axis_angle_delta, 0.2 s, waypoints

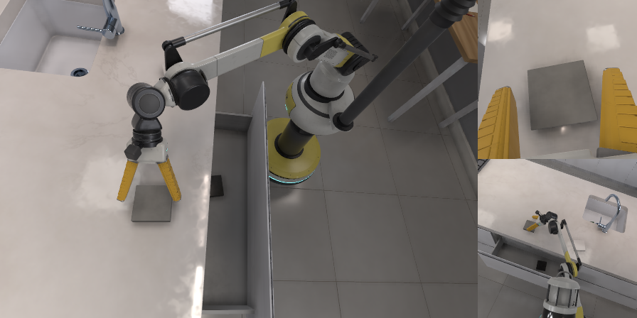R 668 600 457, -3 67 -74, 100 5 0, 111. Camera 535 779 1127, -13 -43 -90, -99 -2 15

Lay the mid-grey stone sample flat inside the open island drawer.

position: -0.2 1.1 -2.0; gripper: 11.1
